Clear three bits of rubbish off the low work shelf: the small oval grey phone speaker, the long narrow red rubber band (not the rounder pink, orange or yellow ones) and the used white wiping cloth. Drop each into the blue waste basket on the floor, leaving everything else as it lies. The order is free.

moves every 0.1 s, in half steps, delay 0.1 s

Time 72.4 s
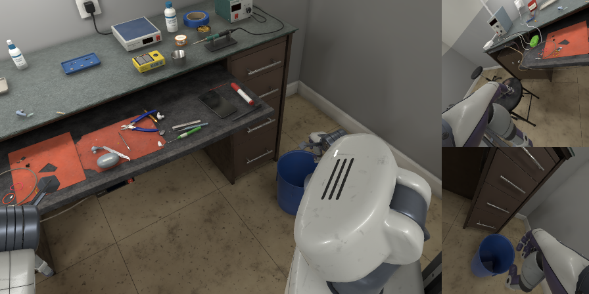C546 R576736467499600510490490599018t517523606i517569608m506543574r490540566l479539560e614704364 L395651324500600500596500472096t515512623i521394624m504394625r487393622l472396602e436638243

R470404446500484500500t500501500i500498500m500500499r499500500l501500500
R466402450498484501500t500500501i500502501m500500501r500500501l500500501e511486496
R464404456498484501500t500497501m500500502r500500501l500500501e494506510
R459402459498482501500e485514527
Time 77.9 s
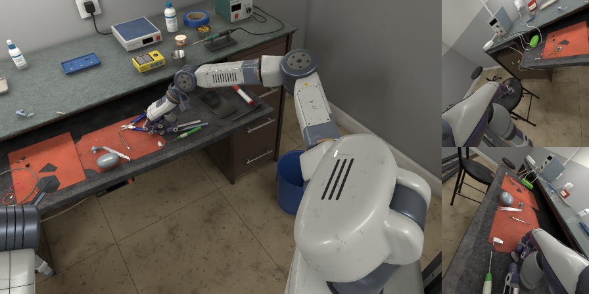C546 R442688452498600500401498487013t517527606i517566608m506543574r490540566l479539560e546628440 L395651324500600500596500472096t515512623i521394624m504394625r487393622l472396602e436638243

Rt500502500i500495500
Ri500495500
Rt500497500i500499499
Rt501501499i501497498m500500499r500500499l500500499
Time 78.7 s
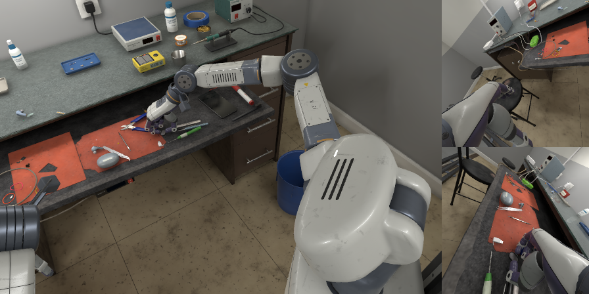C546 R442689452498600500401498487007t518530606i519560607m506543572r490540563l479539557e546628440 L395651324500600500596500472096t515512623i521394624m504394625r487393622l472396602e436638243

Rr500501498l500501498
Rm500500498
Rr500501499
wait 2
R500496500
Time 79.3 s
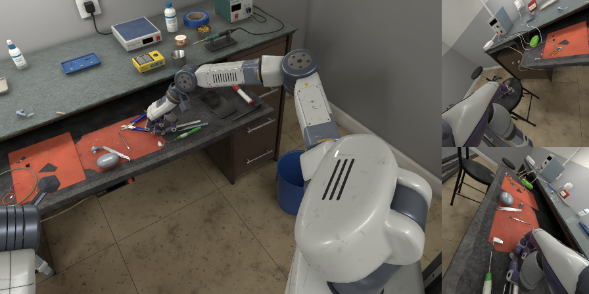C546 R443688452498600500401498487006t518531606i518561608m506543568r490541561l479540555e546628440 L395651324500600500596500472096t515512623i521394624m504394625r487393622l472396602e436638243

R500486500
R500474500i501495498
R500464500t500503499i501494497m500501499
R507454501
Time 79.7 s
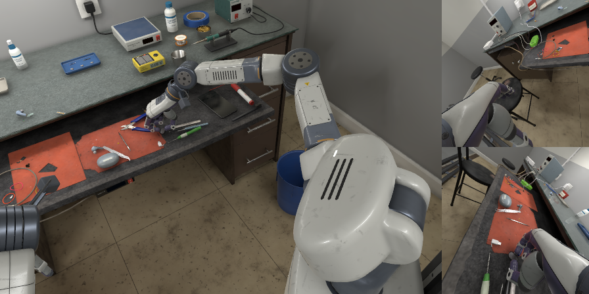C546 R443684452498600500401498487003t518533605i519557607m506544568r490541561l479540555e546627440 L395651324500600500596500472096t515512623i521394624m504394625r487393622l472396602e436638243

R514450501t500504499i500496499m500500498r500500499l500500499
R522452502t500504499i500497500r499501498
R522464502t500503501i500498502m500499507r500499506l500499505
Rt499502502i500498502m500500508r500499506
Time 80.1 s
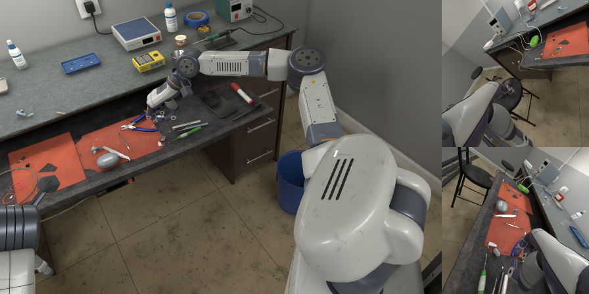C546 R446675452498600500401498487000t518537604i519553606m506544566r490542560l478540554e549626439 L395651324500600500596500472096t515512623i521394624m504394625r487393622l472396602e436638243

R503496501t499503502i500498502
Rt499503501
R500500500t500499500i499503500
R500504496500504500500t500487501i498516500
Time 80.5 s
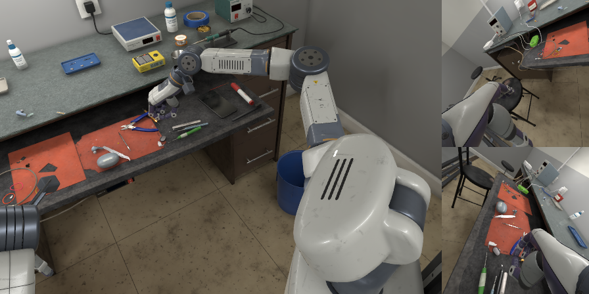C546 R447674452498600500401498487000t517539607i519553608m506544574r490540566l478539560e551626440 L395651324500600500596500472096t515512623i521394624m504394625r487393622l472396602e436638243

R497506490500510500500t500488500i498515499
R495510482500516500500t500489501
R493514479500520500500t500496499
R494518476500524500500i500501500
